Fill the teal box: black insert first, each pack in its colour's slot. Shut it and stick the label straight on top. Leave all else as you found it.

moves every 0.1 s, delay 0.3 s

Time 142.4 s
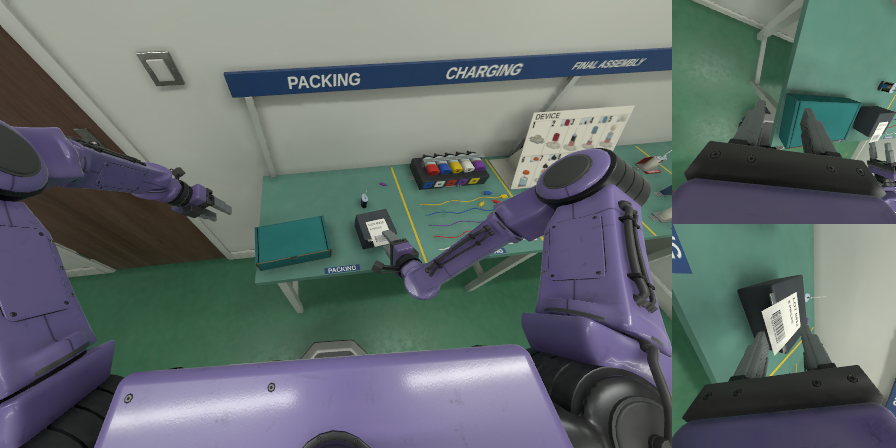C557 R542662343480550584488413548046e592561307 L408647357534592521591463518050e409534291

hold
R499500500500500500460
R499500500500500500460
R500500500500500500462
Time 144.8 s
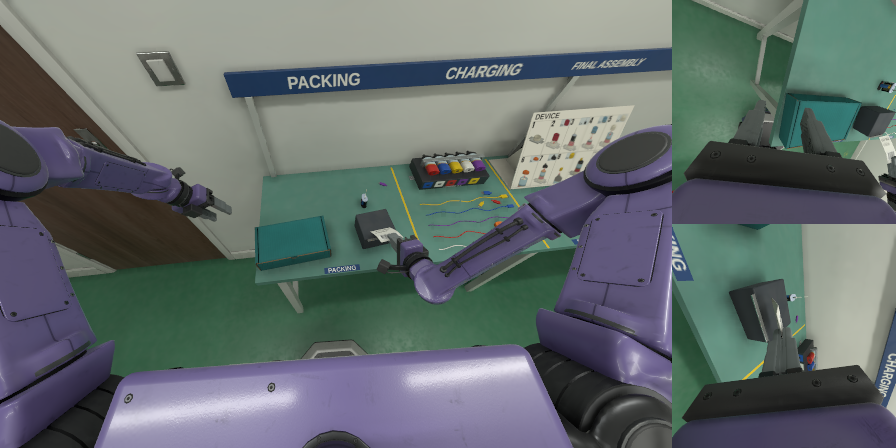C557 R541645337480550584488413549000e596548301 L408646357534592521591463518050e409535292

R457506496
R447508492500501500500
R436509494
R431508496500501500500
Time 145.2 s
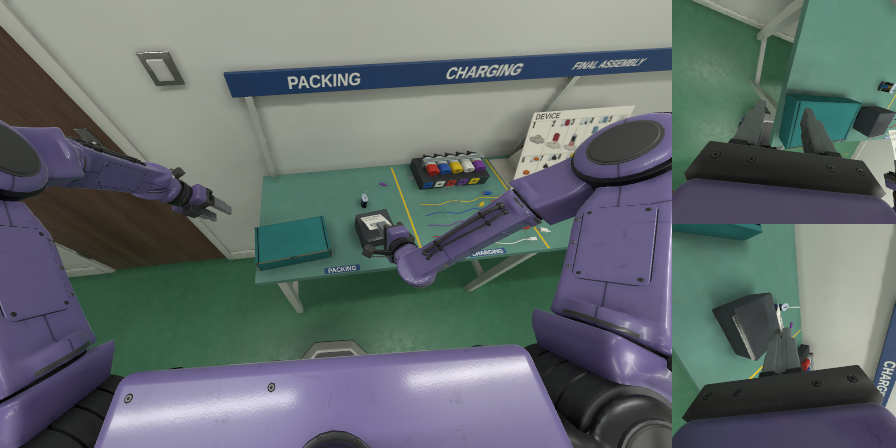C557 R533643344482550585489413549000e591546303 L408647357534592521591463518050e410534291

R428508497
R428507498
R428507498
R428507499
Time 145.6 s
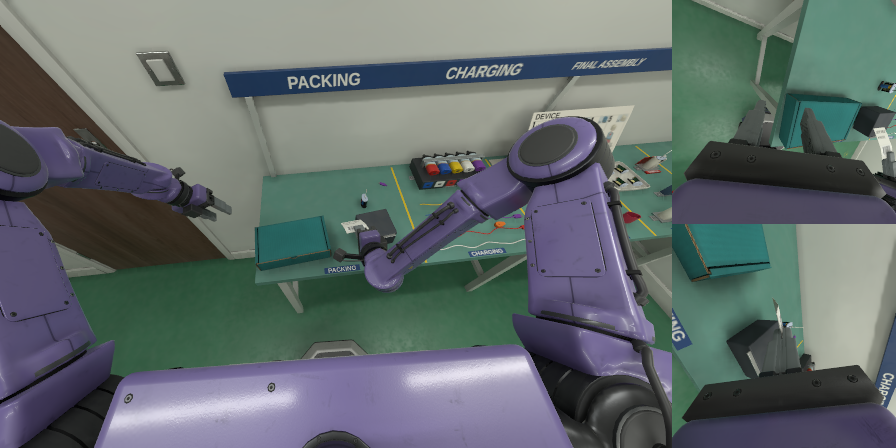C557 R512646342483550585490413549000e571553312 L408647357534592521591463518050e410534291

R428507500
R428507500
R430506501
R435506500
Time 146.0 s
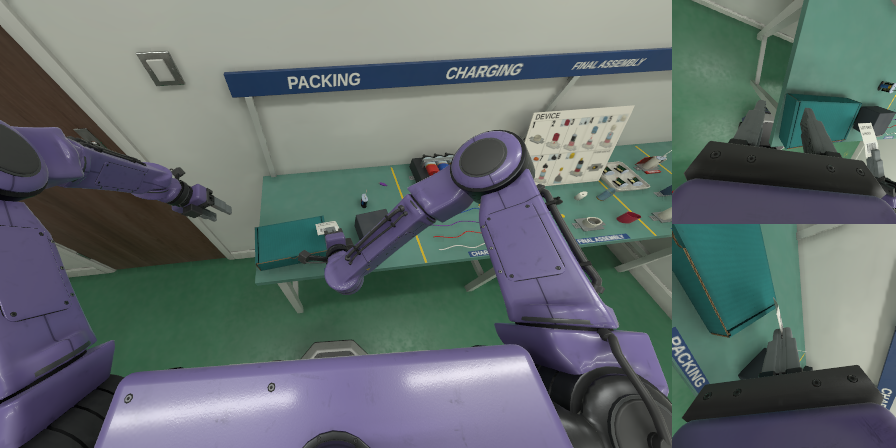C557 R490648343483550585490413549000e554560314 L408647357534592521591463518050e409534291

R447504501
R460503500500500500500
R476502501
R488501500
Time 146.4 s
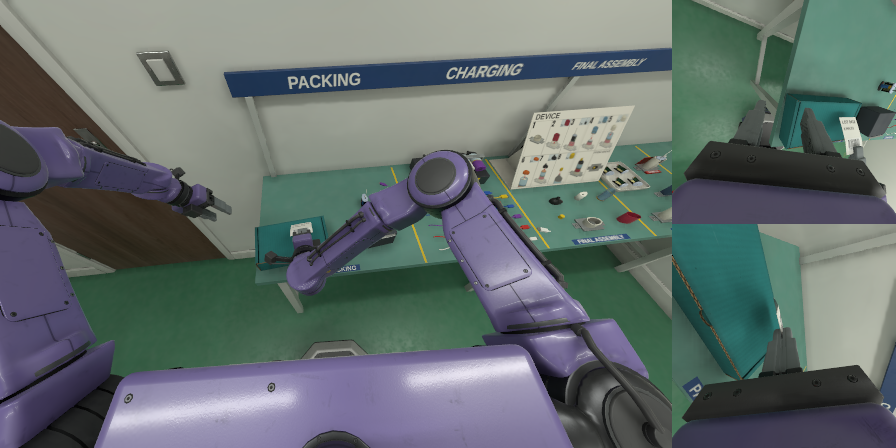C557 R472650343483550585490413549000e543566312 L408647357534592521591463518050e410534291

hold
hold
hold
R499504499500499501500
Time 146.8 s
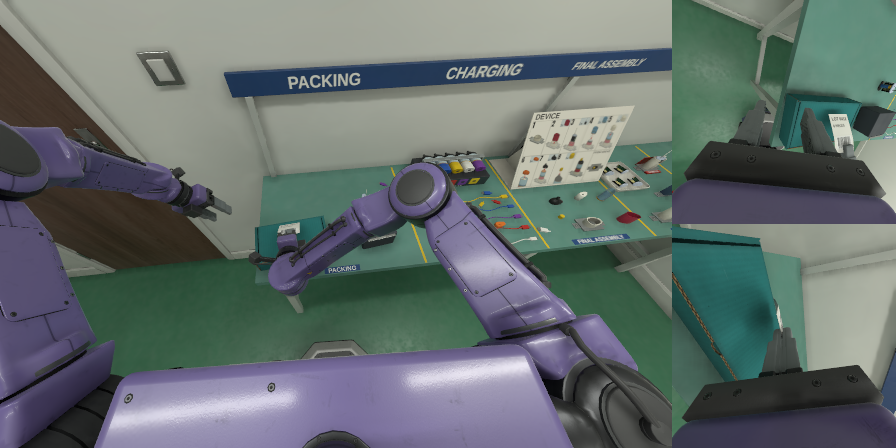C557 R464651343484550585490413549000e536569310 L408647357534592521591463518050e410534291

R499509499
R499515499
R500518499
R501519496
R501518494
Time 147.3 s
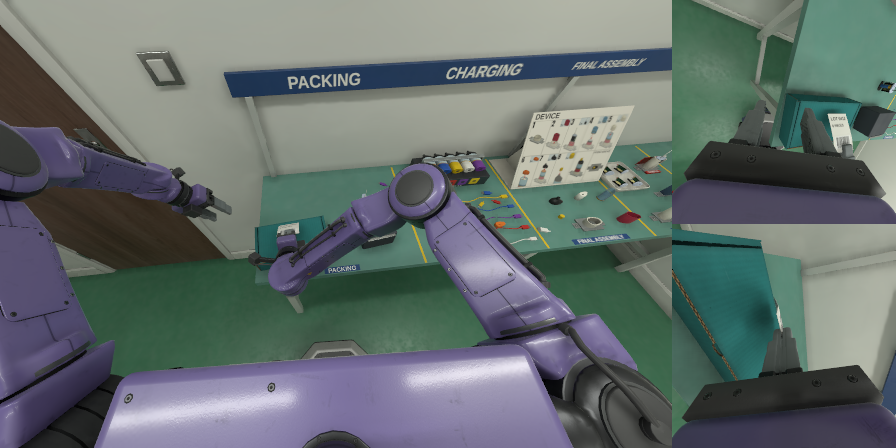C557 R463652343483550585490413549000e535570310 L408647357534592521591463518050e410534291

R501518492e501516499
R502517493e502519499
R502517494e503520499
R502515496e503517499
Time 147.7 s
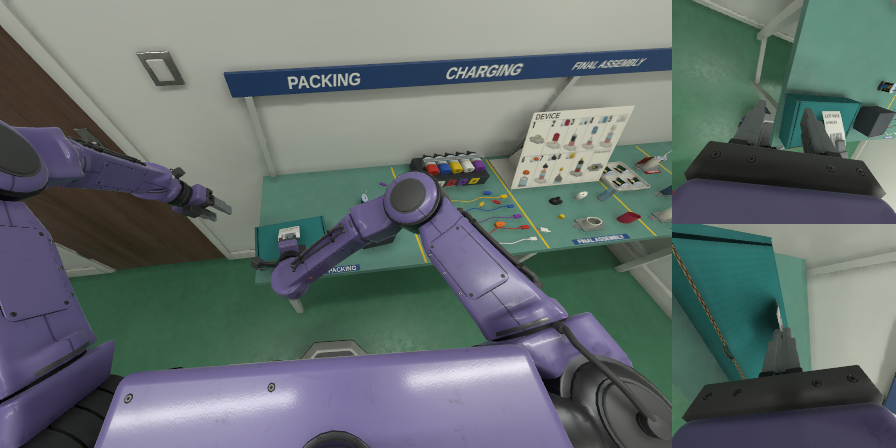C557 R463657342482550585491413549000e534574309 L408647357534592521591463518050e410534291

R501513497e503515499
R500510498
R500506499
hold
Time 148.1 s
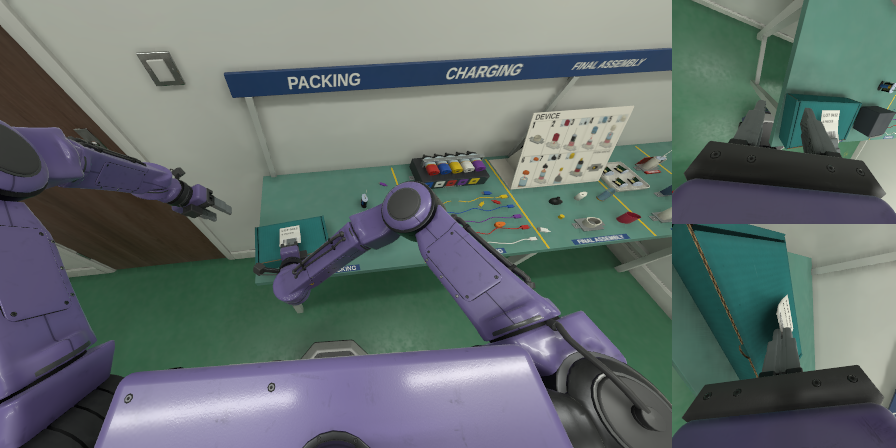C557 R463663340483550585491413549000e534581309 L408647357534592521591463518050e409535291

hold
hold
hold
R500499500
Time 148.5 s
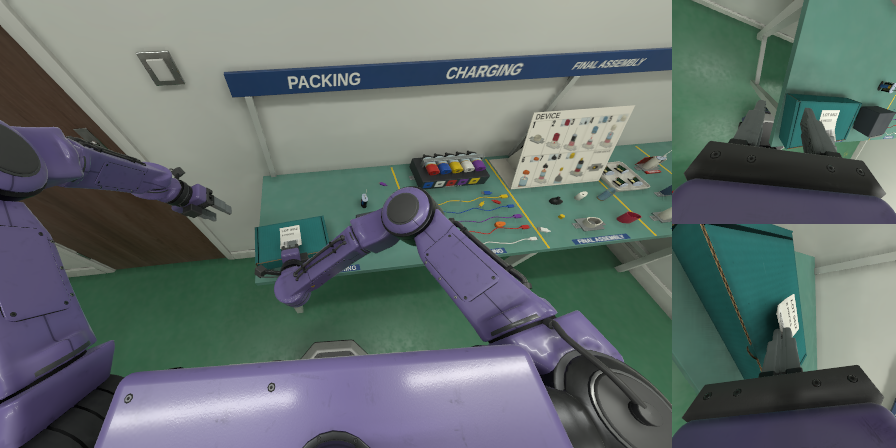C557 R464665340482550585491413549000e535582309 L408646357534592521591463518050e410534291

R500497500500500500512
hold
hold
hold
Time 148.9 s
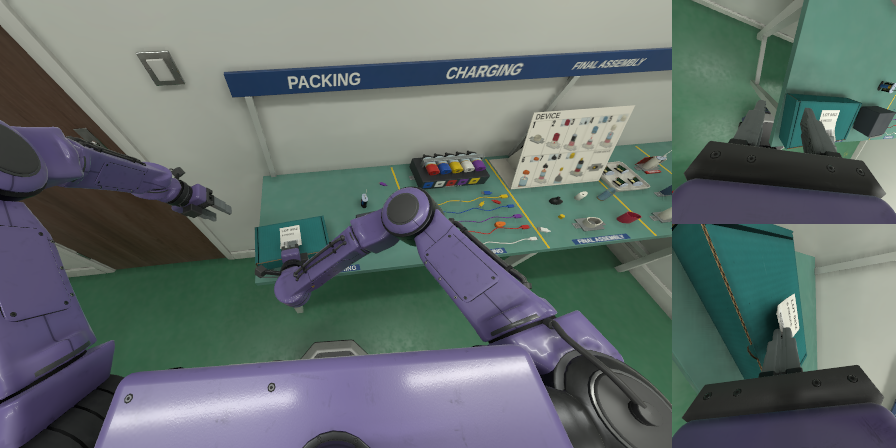C557 R464665340482550585491413549000e535582309 L408646357534592521591463518050e410534291

R501499498
R502496494
R503493488
R503491484498499500500
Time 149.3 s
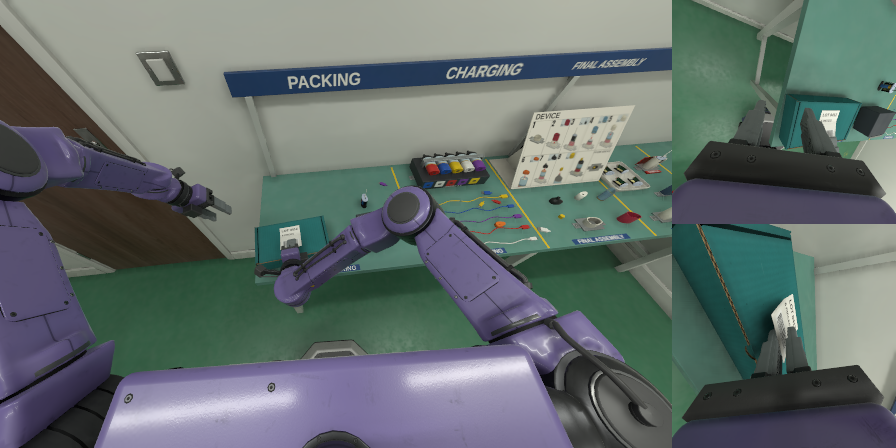C557 R464664340482550585491413549012e535582309 L408646357534592521591463518050e410534291

R502491486496500499500
R499496498490500497500
R496502510485500496500
R495509517485500497500
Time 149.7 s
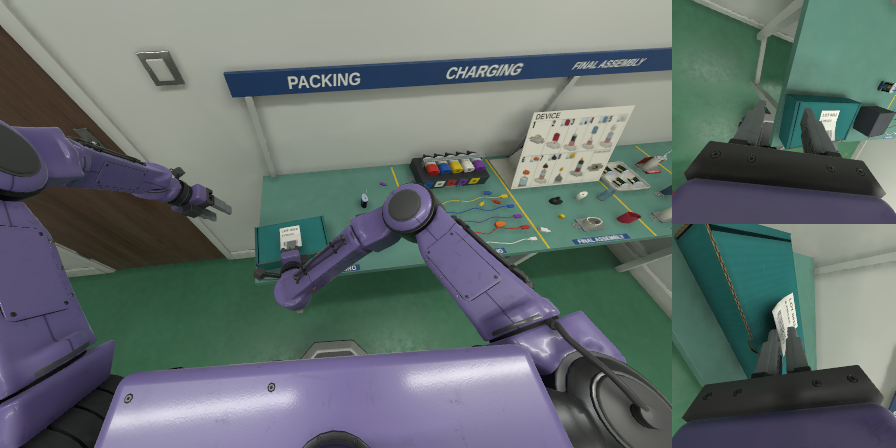C557 R464662336482551584490414550012e535579310 L408646357534592521591463518050e410534291

R496513516489500498488
R498515511
R499514505
R499510501
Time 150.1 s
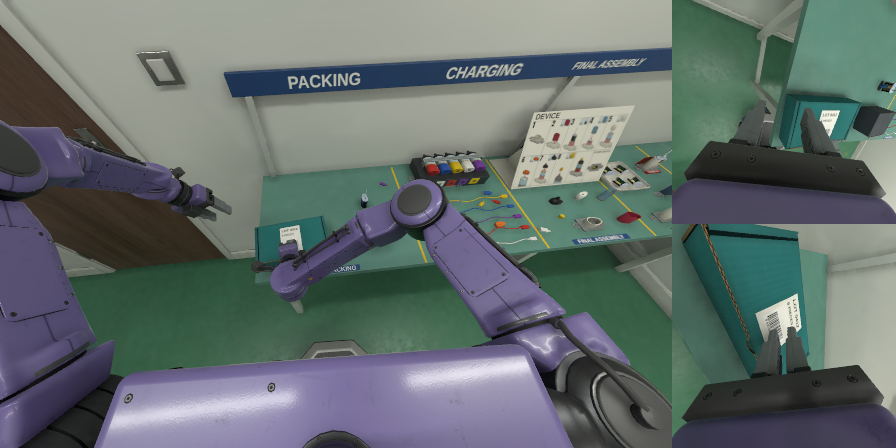C557 R463664339484563576488422562000e539580311 L408646357534592521591463518050e410534291

R500505501
R500496502
R499490505
R497489513
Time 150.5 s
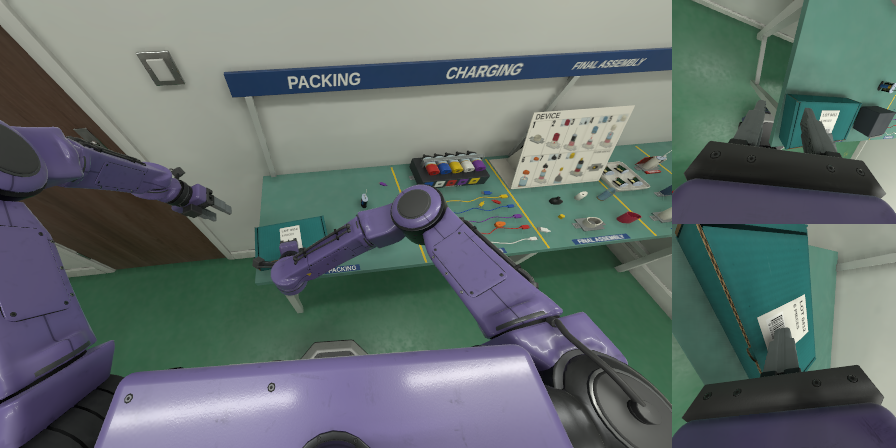C557 R463667341485564575487423563000e539583310 L408646357534592521591463518050e410534291

R495492520
R496498523
R497503520
R498508513
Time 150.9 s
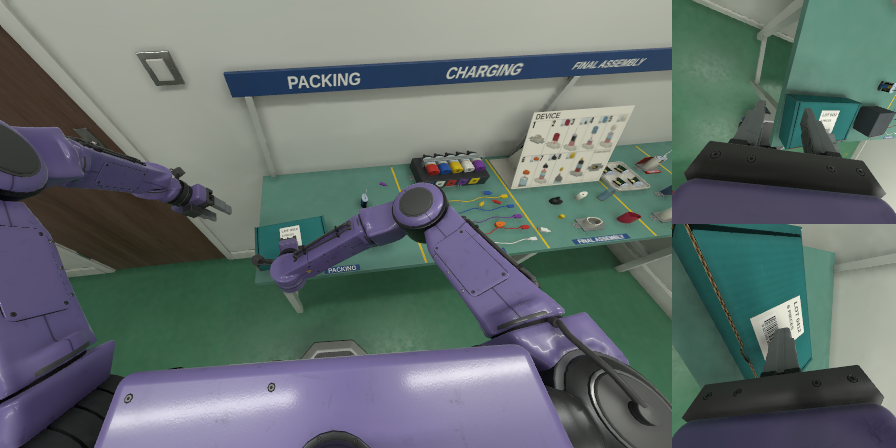C557 R462665343485564575487424563000e539582311 L408646357534592521591463518050e410534291

R499510507
R499508502
R500504500
R500496501
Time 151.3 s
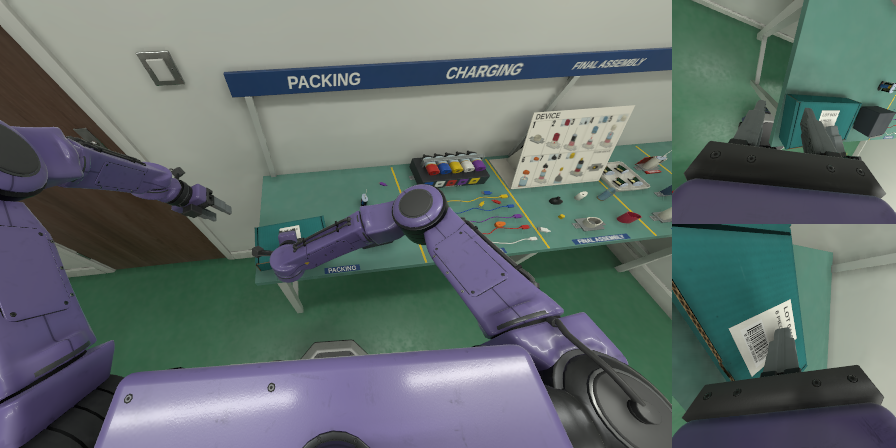C557 R461666349485564575487424563000e539584310 L408646357534592521591463518050e410534291

R499490504
R497489513
R496492520
R495498523
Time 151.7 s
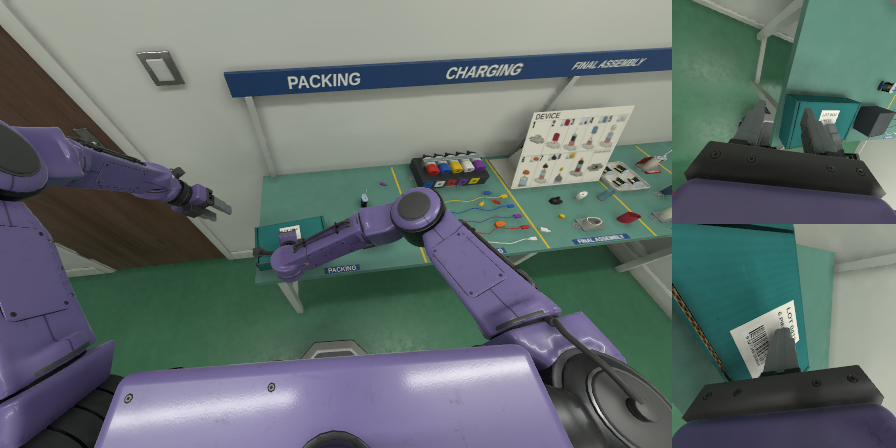C557 R461667349484564575487424563000e539584310 L408646357534592521591463518050e410534291

R496503520
R497507513
R499508507
R500507502
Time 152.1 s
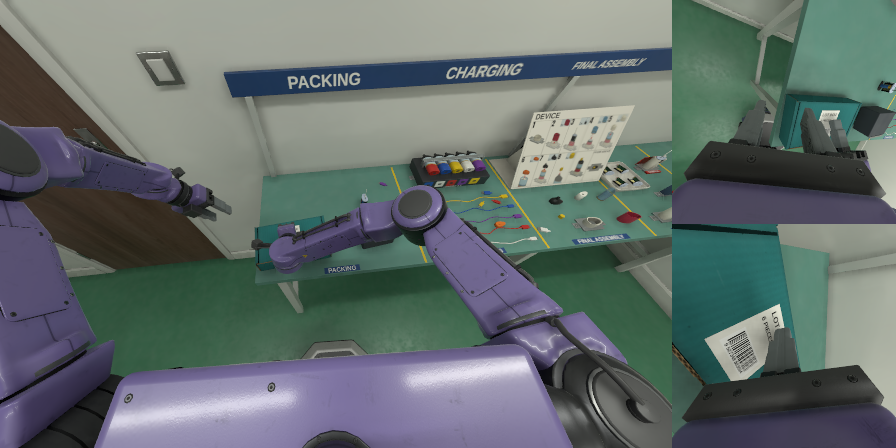C557 R460665355485565575487424563000e539584310 L408646357534592521591463518050e410534291

hold
R500502500
hold
hold
